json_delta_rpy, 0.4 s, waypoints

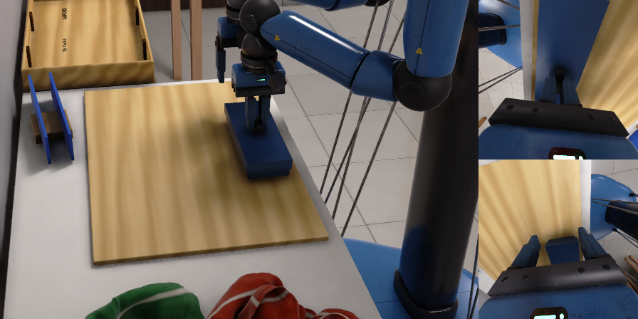R 310 -161 823, 0 0 -100, -100 0 0, 76. L 309 -1 792, 0 0 -100, 100 0 0, 14. Base. Camera 611 1307 1550, -17 -83 -53, -98 19 2

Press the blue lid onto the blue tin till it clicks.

{"right": {"position": {"x": -0.3, "y": 0.1, "z": 0.0}, "rotation": {"roll": 0.0, "pitch": -0.1, "yaw": 0.0}}, "left": {"position": {"x": -0.7, "y": -0.6, "z": -2.5}, "rotation": {"roll": -0.1, "pitch": -0.1, "yaw": 0.0}, "grip": 0.33}}
